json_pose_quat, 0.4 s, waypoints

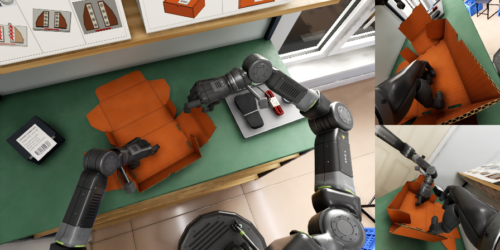R 531 -157 1019, 14 48 -87, 23 84 50, 30, tips 16 16 107, 16 78 107, 6 43 74, -10 40 66, -21 39 59. L 549 43 849, 1 0 -100, -5 100 0, 29, tips 15 -16 107, 16 -78 107, 6 -44 74, -9 -40 66, -21 -39 59. Base. Camera 308 65 1652, 29 -26 -92, -61 -79 3
{"right": {"position": [0.531, -0.157, 1.019], "rotation": [0.037, 0.131, 0.957, 0.255], "gripper": 0.030, "thumb": [0.016, 0.016, 0.107], "index": [0.016, 0.078, 0.107], "middle": [0.006, 0.043, 0.074], "ring": [-0.010, 0.040, 0.066], "little": [-0.021, 0.039, 0.059]}, "left": {"position": [0.549, 0.043, 0.849], "rotation": [0.005, -0.025, 1.000, 0.000], "gripper": 0.029, "thumb": [0.015, -0.016, 0.107], "index": [0.016, -0.078, 0.107], "middle": [0.006, -0.044, 0.074], "ring": [-0.009, -0.040, 0.066], "little": [-0.021, -0.039, 0.059]}, "base": [0.000, 0.000, 0.000]}

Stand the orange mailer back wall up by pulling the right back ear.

{"right": {"position": [0.533, -0.158, 1.018], "rotation": [0.036, 0.131, 0.957, 0.255], "gripper": 0.043, "thumb": [0.019, 0.004, 0.121], "index": [0.014, 0.094, 0.124]}, "left": {"position": [0.548, 0.045, 0.833], "rotation": [-0.002, -0.024, 1.000, 0.001], "gripper": 0.032, "thumb": [0.013, -0.014, 0.109], "index": [0.015, -0.080, 0.109], "ring": [-0.010, -0.040, 0.065], "little": [-0.021, -0.040, 0.059]}}
